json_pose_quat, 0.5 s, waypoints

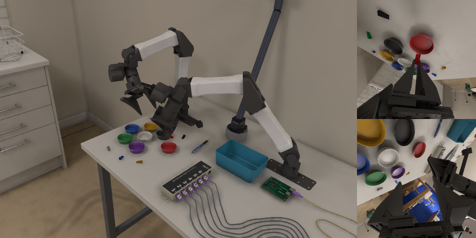R 313 -269 146, 22 70 -68, -49 68 55, 75. L 312 -132 82, 5 -43 -90, 84 50 -20, 9. Camera 1023 598 760, -62 -60 -51, -71 71 4
{"right": {"position": [0.313, -0.269, 0.146], "rotation": [0.201, -0.194, 0.895, 0.349], "gripper": 0.075}, "left": {"position": [0.312, -0.132, 0.082], "rotation": [0.128, 0.464, 0.857, -0.184], "gripper": 0.009}}

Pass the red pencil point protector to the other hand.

{"right": {"rotation": [0.200, -0.194, 0.894, 0.350]}, "left": {"position": [0.309, -0.138, 0.059], "rotation": [0.115, 0.500, 0.855, -0.070], "gripper": 0.004}}
